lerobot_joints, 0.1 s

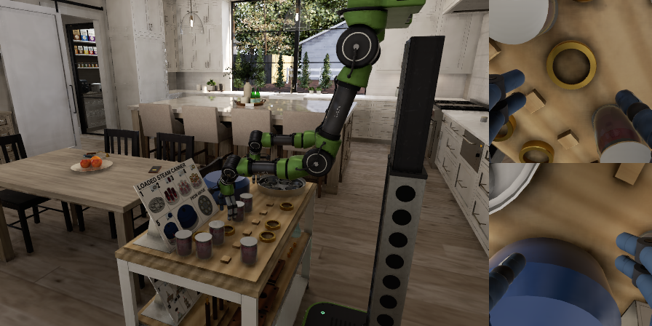R joints -7 15 73 -38 -76 -104, 580 -221 938, -1 1 -100, -46 89 2, 84, tips 0 -51 145, 12 50 147, -12 50 147. L joints -1 8 76 28 -56 132, 564 169 910, -1 2 -100, 77 -63 -2, 84, tips 0 52 145, 12 -50 147, -12 -50 147. Torso joints 828. Base. Camera 16 1293 1516, 36 -88 -29, -92 -38 0
{"right_j1.pos": -7.2, "right_j2.pos": 14.7, "right_j3.pos": 72.8, "right_j4.pos": -37.7, "right_j5.pos": -75.7, "right_j6.pos": -104.4, "right_grip.pos": 67, "right_thumb_x.pos": 0.0, "right_thumb_y.pos": -51.4, "right_thumb_z.pos": 145.3, "right_index_x.pos": 11.5, "right_index_y.pos": 49.8, "right_index_z.pos": 146.9, "right_middle_x.pos": -11.5, "right_middle_y.pos": 49.9, "right_middle_z.pos": 146.7, "left_j1.pos": -1.4, "left_j2.pos": 8.5, "left_j3.pos": 76.3, "left_j4.pos": 27.7, "left_j5.pos": -55.6, "left_j6.pos": 132.1, "left_grip.pos": 67, "left_thumb_x.pos": 0.0, "left_thumb_y.pos": 51.7, "left_thumb_z.pos": 145.3, "left_index_x.pos": 11.5, "left_index_y.pos": -50.0, "left_index_z.pos": 146.8, "left_middle_x.pos": -11.5, "left_middle_y.pos": -49.7, "left_middle_z.pos": 146.6, "t1.pos": 827.8, "forward.pos": 0.0, "left.pos": 0.0, "turn_left.pos": 0.0}

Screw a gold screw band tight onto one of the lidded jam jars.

{"right_j1.pos": -7.3, "right_j2.pos": 14.7, "right_j3.pos": 72.7, "right_j4.pos": -37.7, "right_j5.pos": -75.7, "right_j6.pos": -104.4, "right_grip.pos": 67, "right_thumb_x.pos": 0.0, "right_thumb_y.pos": -51.8, "right_thumb_z.pos": 145.5, "right_index_x.pos": 11.5, "right_index_y.pos": 49.8, "right_index_z.pos": 147.0, "right_middle_x.pos": -11.5, "right_middle_y.pos": 49.8, "right_middle_z.pos": 146.8, "left_j1.pos": -1.4, "left_j2.pos": 11.4, "left_j3.pos": 63.2, "left_j4.pos": 31.6, "left_j5.pos": -46.5, "left_j6.pos": 126.1, "left_grip.pos": 67, "left_thumb_x.pos": 0.0, "left_thumb_y.pos": 51.6, "left_thumb_z.pos": 145.3, "left_index_x.pos": 11.5, "left_index_y.pos": -49.9, "left_index_z.pos": 146.8, "left_middle_x.pos": -11.5, "left_middle_y.pos": -50.1, "left_middle_z.pos": 146.6, "t1.pos": 827.8, "forward.pos": 0.1, "left.pos": -0.1, "turn_left.pos": 0.0}
